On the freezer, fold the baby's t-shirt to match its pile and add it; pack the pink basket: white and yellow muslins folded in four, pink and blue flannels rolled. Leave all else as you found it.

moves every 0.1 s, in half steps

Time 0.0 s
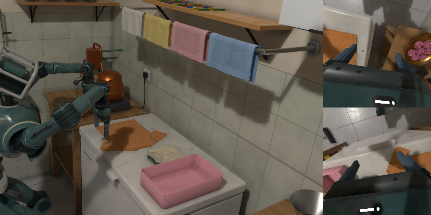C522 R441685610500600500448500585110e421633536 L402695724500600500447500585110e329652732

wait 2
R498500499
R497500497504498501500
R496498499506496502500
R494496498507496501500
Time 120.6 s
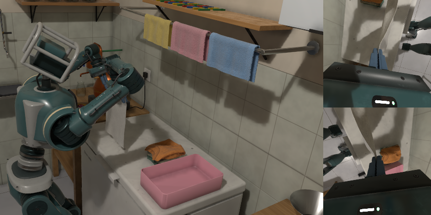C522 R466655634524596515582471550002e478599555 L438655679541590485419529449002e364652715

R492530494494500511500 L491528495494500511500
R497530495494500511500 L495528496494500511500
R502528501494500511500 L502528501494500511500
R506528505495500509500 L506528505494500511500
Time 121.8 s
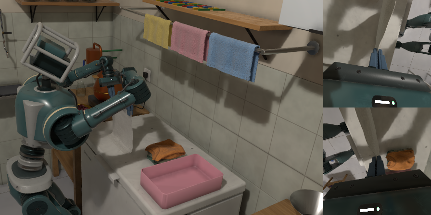C522 R474673638505600502585495553002e486613564 L446673683522594473415505447002e370659714

R521526512496500507500 L520526514498500506500
R523524513496500505500 L521524515496500505500
R521524515496500505500 L523524513496500505500
R521524515498500506500e500516518 L523526513498500506500
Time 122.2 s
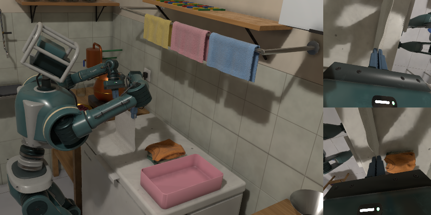C522 R479679641500600500585500553002e487619567 L450679686518594470415500448002e374661713

R523524513498500506500 L523524513498500506500
R523524513496500505500 L523522513496500505500
R521524515496500505500 L524524515496500505500
R523524516498500506500 L524524515498500506500
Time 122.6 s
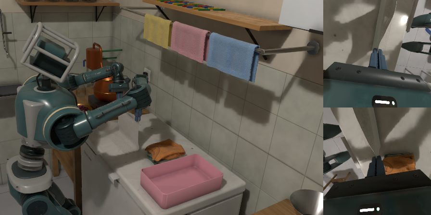C522 R484684644496600497585505553002e487623571 L456684690514594468415495448002e379663712

R524524515498500506500 L523524513498500506500
R523524513496500505500 L523524513
R523522513 L523524513499500502500
R521524515 L523524516
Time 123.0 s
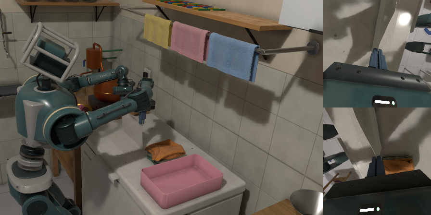C522 R489690647493600495585509553002e486628576 L461690693511594467415492448002e384664710

R524524515 L524524515
R524524515 L523522513
R524522515 L523522513
R524522515 L524524515
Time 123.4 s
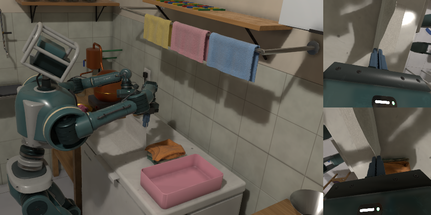C522 R494695651493600495585509553002e485632580 L466695696511594467415491448002e388665708

R523522516 L524524515
R521524515 L524522515
R521522515 L524522515
R523520513 L523522513
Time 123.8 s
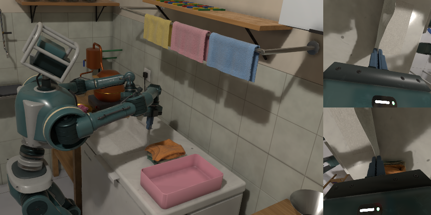C522 R498699654493600495585509553002e483637585 L470699699511594466415491448002e393666706

R514514509 L514514509
hold
hold
hold
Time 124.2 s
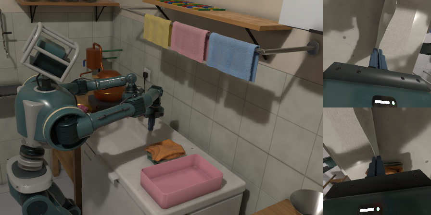C522 R501702655493600495585508553002e482639587 L473702700511594467415492448002e394666705

hold
hold
hold
R497500497505500494500 L495500496504498495500
R491500492507500488500 L488500493507498488500
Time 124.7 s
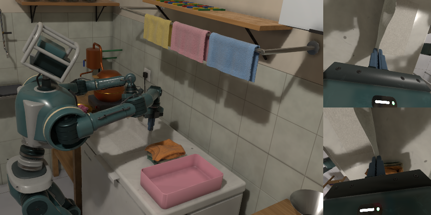C522 R500702655497600497585504553002e483638585 L472702700514594469415495447002e393666706

R486500489509500486500 L484500492507500485500
R485500490510500485500 L484502492507500485500
R486504491509500486500 L485504493509500486500
R486504491509500486500 L485502493509500486500
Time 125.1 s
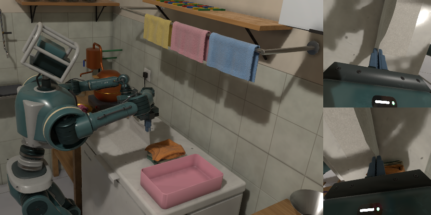C522 R497702653507600504585491553002e487633578 L469702698525594475415508447002e383669709

R486504491509500486500e505474478 L484502492509500486500
R485502490510500485500 L485502490510500485500
R485504490510500485500 L485504490510500485500
R485504490509500486500 L484504492509500486500
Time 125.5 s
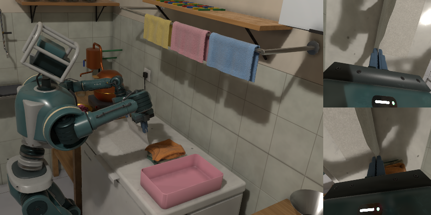C522 R494703650518598512583478552002e488628573 L465703696535592482417521448002e374670711

R488504490509500486500 L484504492507500485500
R485506490510500485500 L484506492508500484500
R483508489510500485500 L483508489510500485500
R483508489509500486500 L483510489509500486500
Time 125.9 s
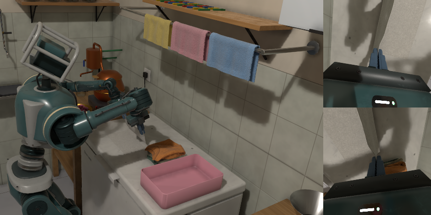C522 R490704648529594518580466550002e488624571 L462704694545588488420534450002e365671712

R485512490509500486500 L483512489509500486500
R485514490510500485500 L484512492509500486500
R483516489510500485500 L482514490510500485500
R480516489510500485500 L480516489510500485500
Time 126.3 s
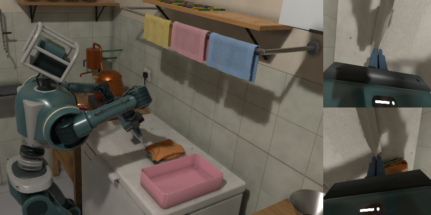C522 R486708646539589525575454547002e487622570 L458707691555583494425546453002e356671712

R482516488507500485500 L480518489509500486500
R483516489507500485500e490496515 L480520489509500486500
R480520489510500485500e490500518 L482520488510500485500
R479520488510500485500 L479520488510500485500
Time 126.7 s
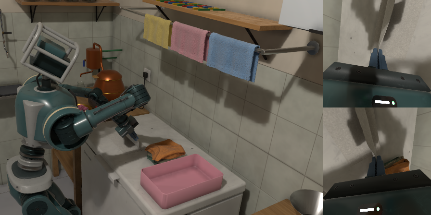C522 R482712643548582531570443543002e485622573 L454711689564577500430557457002e348671711

R479524485510502485500 L477522487509500486500
R479526485510502485500 L476526485507500485500
R476528485507500485500 L476530485508500484500
R474530484508500484500 L474532484510500485500
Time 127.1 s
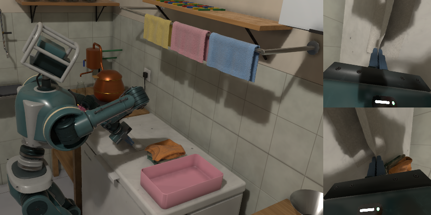C522 R477717640557574536563433539002e484626579 L448718686572569504437568461002e339671709

R473534483510500485500 L473532483510498485500
R473532486510500488500 L474532484509498486500
R485518493505500491500 L485518490
R494506498 L496506499503502497500
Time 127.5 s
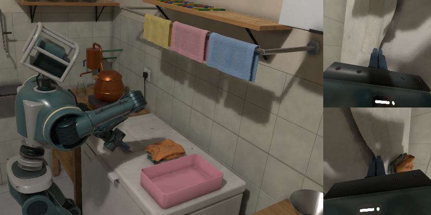C522 R472723638563567539557426535002e482633585 L444723683577563508443574464002e334672707

R500502500500500500500
L500500500500500500500
R501500498
hold
hold
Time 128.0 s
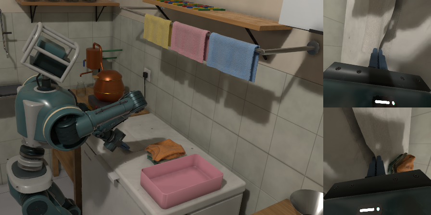C522 R473723637563567539557426535002e482633585 L444723683577563508443574464002e334672707

hold
R500500500500500500510 L502500501500500500510
R500498500500500500506 L500498500500500500506
R500498500500500500504 L500498500500500500508
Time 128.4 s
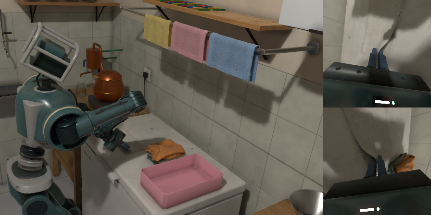C522 R473723637563567539557426535006e482633585 L444723683577563508443574464006e334672707

R500498500 L499498502
R500498500
L500498500
R500500500500500500505 L501498498500500500505
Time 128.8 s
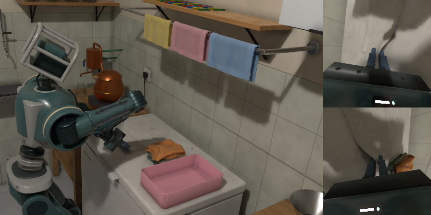C522 R473722637563567539557426535014e482633585 L444722683577563508443574464014e334671707

R500500500
R494498498 L494498498
R482494490 L481496492
R473492483500500500503 L469492487500500500503
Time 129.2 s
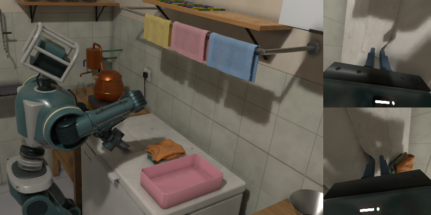C522 R470721636563567539557426535018e482633586 L441721682577563508443574464018e333670707

R468492479e490494512 L465492486e463492488
R471490484499500502504 L466490490502500501504e461502481
R484482497492500509500 L477476512498498509500e478478495
R498474509486500520504 L489456535496496515504
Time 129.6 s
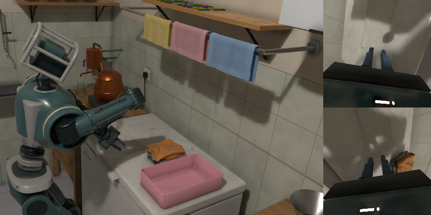C522 R465718634559572537561430538026e480630586 L435717682574566508440571463025e326667705

R504468514484500526500 L496450546495494519500
R504466514484500526504 L495448547496494520504
R501466514484500526500 L494448545496496520500
R502468517484502526500 L494448542495496519500
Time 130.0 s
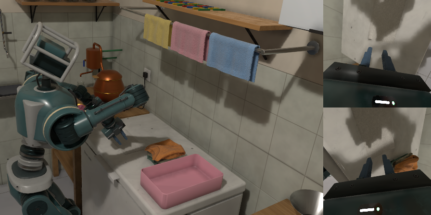C522 R466711637544586527573449545030e484623577 L434705692563577508432560458030e327658707

R502480517491514521500 L500460526495496512500
R500496518499526514500 L504474508498498506500
R502502520503530513500 L506480502500500503500
R502504520504532511503 L507480501500500503503
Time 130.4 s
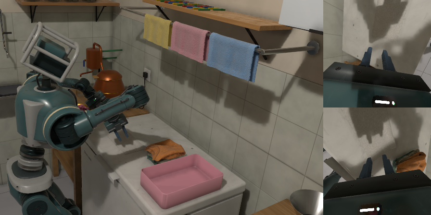C522 R466709641538591519584458534030e484624577 L435700695560580508430557457030e329659708

R502502520502532510500 L507480501500498503500
R502502520501530511500 L507480501500498503500
R501502521503530513500 L507480504
R502502520504532511500e492508516 L507480504500500503500
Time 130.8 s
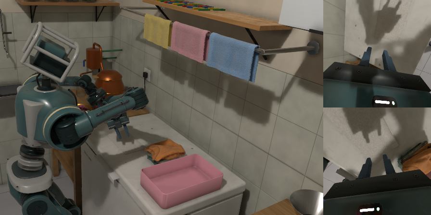C522 R466710645533594512593465511033e483627580 L436695695558581508429555456033e332662708

R500502518502532510500 L506480502500498503500
R501502521502532510500 L507478501502498501503
R501502521501532511500 L507480501502500501500
R501502521503530513503 L507480501500500503500
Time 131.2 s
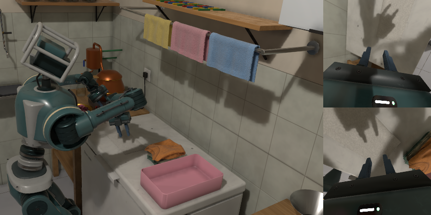C522 R467710650527596505595474484033e482630584 L438690695556582509428554456036e337665709

R499502520504530511500 L506480502500498503500
R499502520502530510500 L507480504500498503500
R499502523501532511500 L507480504
R499502523503532513500 L507480501500500503503
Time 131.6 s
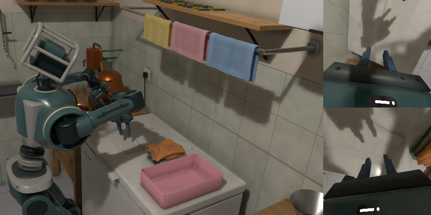C522 R467711655519598501591483462036e480633587 L439685696555583510428553455036e342667711

R501502521504532511500 L507480501
R501502521502530510503 L506478502500498503500
R499502523502532510500 L506478502
R499502523503532513500 L506480502500498503500
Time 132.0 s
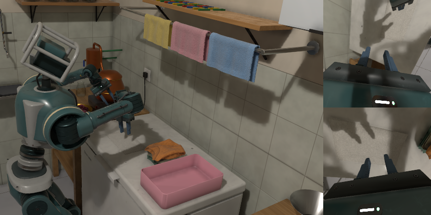C522 R467711660511599499580491440039e479637590 L441681696553584511427551454039e347668712

R499502523503530513500 L507482501
R499502523502530510500 L509480502502500501500
R498502522502532510500 L509478502500500503500
R499500520502528510500 L506480502500498503500
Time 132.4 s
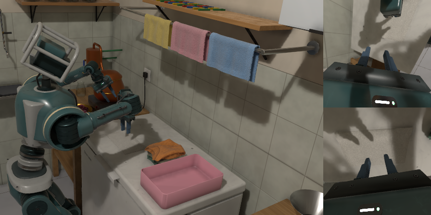C522 R466711665502600499564498423039e477640593 L442676697551585511427550454039e353668712

R500500513502518507500
hold
L500500500
hold
R504502501500500500497
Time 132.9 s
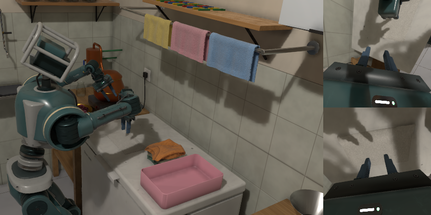C522 R466711666500600500560500420039e477641593 L443675697551585512427550454039e354668713

R517512511499502502497
R529522521496506505500
R536526525496508505500
R536526525498508506496
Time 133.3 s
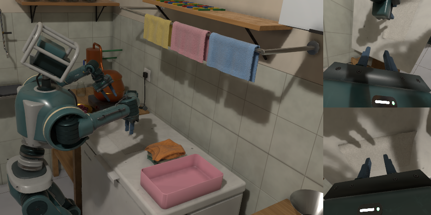C522 R472715670497600498557500418036e473646597 L443675697551585512427550454039e354668713

R536526525498506506500
R533524522497506503500
R520516514499504502500
hold
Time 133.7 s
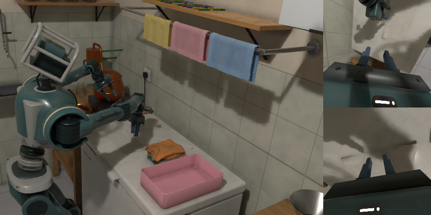C522 R478720674494600496553500415032e465653604 L443675697551585512427550454039e354668713

hold
hold
hold
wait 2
L502500494497502500500
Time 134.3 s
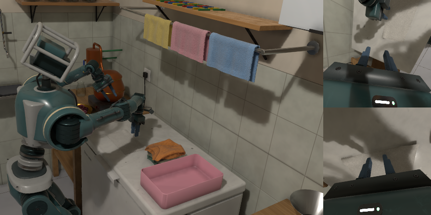C522 R479720674494600496553500415032e465653604 L443675697551585512427550454039e354668713

L506502487491502498500
L510502475485504496500e500500500
L513502462481506495500e500498500
L515500453475506492500
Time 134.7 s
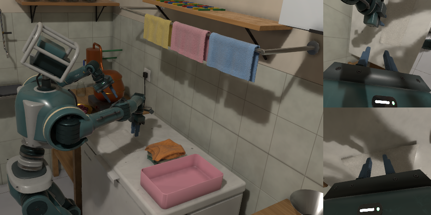C522 R479720674494600497553500415032e465653604 L445676691553585502426547451039e355668713

L519498443468506492500e497502500
L521494434459506493500e499498502
L519486427452504492500e497498500
L518478419445502491500e498500499
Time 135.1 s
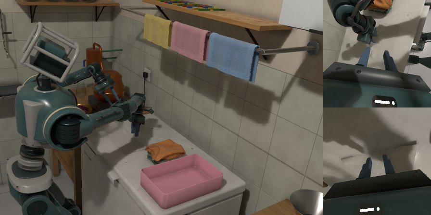C522 R479720674494600497553500415032e465653604 L449674677558578475427536442039e355668712

L517468416438500493500e497500500
L516456420431500495500e497500500
L515444425424496497500e496502499
L518432434419492501500e496502499
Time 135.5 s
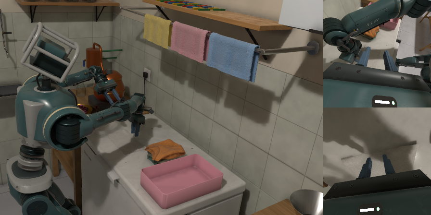C522 R479720674494600496553500415032e465653604 L453665659561553442429505430039e355668712

L521422450414488504500e496502499
L524416468409484510500e496504499
L530414491404482516500e497502500
L538418516400478521500e501502498
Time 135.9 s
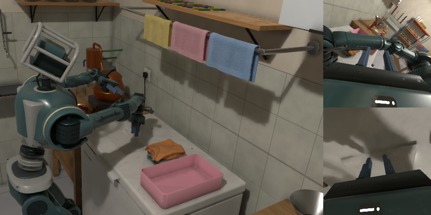C522 R479720674494600497553500415032e465653604 L458647652567511427439452437039e354669712

L545428543399474525500e498502499
L550442562396472528500e498502499
L553454577395470533500e502498501
L552466584395470536500
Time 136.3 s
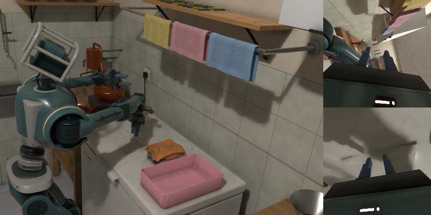C522 R479720674494600497553500415032e465653604 L469634664583476449464408484039e354668712

L550484588399472538500
L545508584402472541500e509486505
L539536584403470545500e513486503
L531564575408470549500e513486503
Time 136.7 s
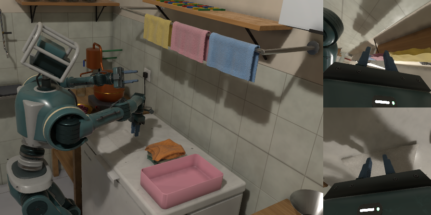C522 R479720674494600497553500415032e465653604 L479635683597480488489415551039e356665713

L519584565414468548500e510484503
L504602552418464552500e510484503
L487610538424464554500e507484504
L472614524430464556500e510484503
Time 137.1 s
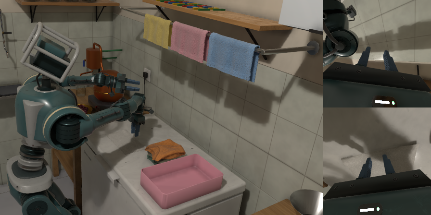C522 R479720674494600497553500415032e465653604 L481653694598513512495453588039e358662714

L459614513437464557500e510484503
L446608500446466556500e512486502
L435598491454468556500e509486502
L427584484461470553500e506488502
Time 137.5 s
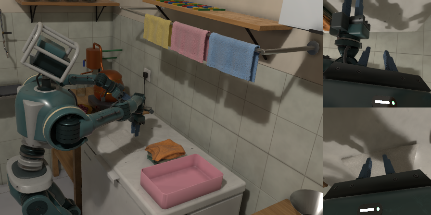C522 R479720674494600497553500415032e465653604 L469680696574564519479495598039e360659714

L423572480465472552500e506486502
L420558478472476550500e503486503
L423544478477478546500e507492501
L428534480483480543500e506488502
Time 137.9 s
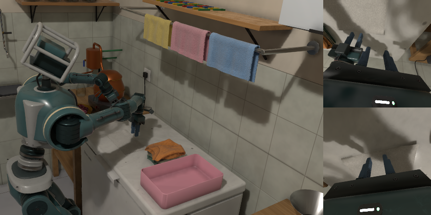C522 R479720674494600496553500415032e465653604 L454692692547587514462505592039e361657715

L436526483488484537500
L445516485490488531500
L453510487491490526500
L464506491493492521500
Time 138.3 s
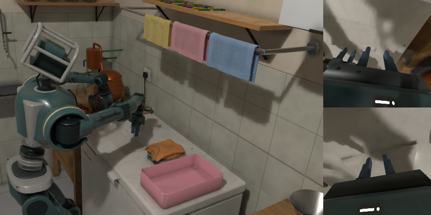C522 R479720674494600497553500415032e465653604 L439697688519598509449502586039e362655715

L475504492497496513500
L487502497499498507500
L496502499
hold
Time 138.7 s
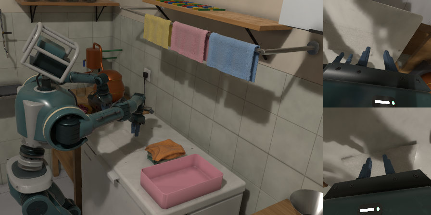C522 R479720674494600497553500415032e465653604 L435698687512599508447500585039e362655715

L500500500
hold
L503502497
L515516479499500502500
R500502500 L529530459497500503497
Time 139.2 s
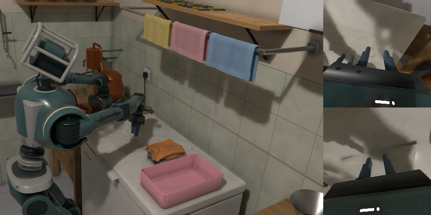C522 R479720674494600497553500415032e465653604 L438700683511599507447500585038e365656715

R500504500499502502500 L536536450497500503500e556510495
R500504500 L536536447497500503500e560514490
R500502500499500502500 L535536448e557522487
R500502500 L535538448497500503496e558524483
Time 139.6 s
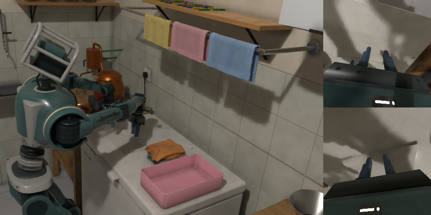C522 R479721674493600496553500415032e463654605 L445708672509599506447500585032e378660712

R500504500 L536536450e558522480
R500504500 L534534450497500500500e555518478
R500504500 L525532464497500500500e538516482
R500506500 L517530480e520518488
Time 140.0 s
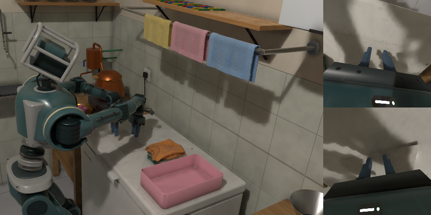C522 R479722674493600496553500415032e463655605 L452716663507600504447500585032e389664708

R499508502499500502500 L511530486
R499508502 L511530486
R500506500 L511528486
R501506498 L511526486
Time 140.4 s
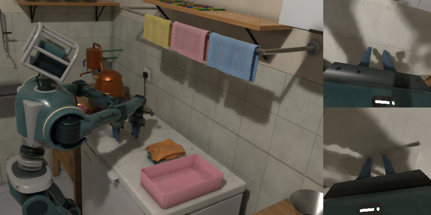C522 R479723674492600495553500415032e461656606 L455722660507600504447501585032e392668706

L508516491
L503506497
hold
hold
R500502500 L500502500
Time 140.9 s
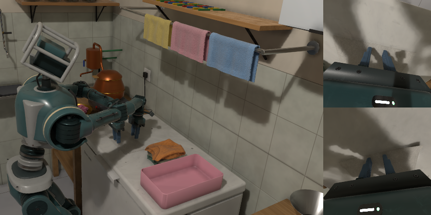C522 R479724674492600495553500415032e461657606 L455724659507600504447501585032e393669705

R498510499 L502510501502500501500
R497516500501500498500 L500518503
R500514500 L500516500
R500510500 L500508500501502498500
